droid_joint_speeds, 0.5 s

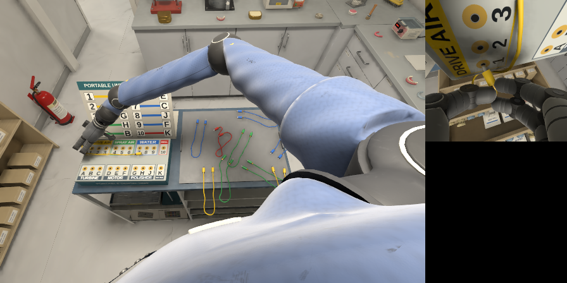R joints 71 11 -106 77 -21 2 5, 797 311 98, 11 74 -67, -85 42 32, 0, tips 0 -11 159, 15 7 161, -15 4 160. Torso joints 919. Base. Head -25 58. Camera 121 -32 900, 47 -22 -85, -43 -90 0

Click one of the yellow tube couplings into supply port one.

[-0.01, 0.01, 0.00, -0.01, 0.01, 0.01, -0.01, 1.00, 0.000, 0.008, -0.003, 0.000, -0.004, -0.002, 0.000, -0.003, -0.002, 0.000, 0.000, 0.000, 0.000, 0.00, 0.00]
